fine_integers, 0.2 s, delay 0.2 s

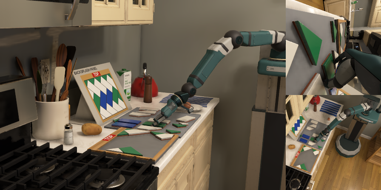R 634 -514 23, 3 -69 -72, 100 4 0, 39, tips 15 9 124, 15 84 125, 6 43 74. Base. Camera 2365 109 540, -91 -36 -20, -38 93 3
63400,-51409,2259,17358,18015,-6953,3938,1550,943,12424,1512,8430,12545,645,4331,7442,0,0,0

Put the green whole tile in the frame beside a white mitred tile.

63389,-51449,2180,17369,18000,-6979,3441,1557,1463,12423,1512,7930,12545,647,4339,7378,-3,0,-1
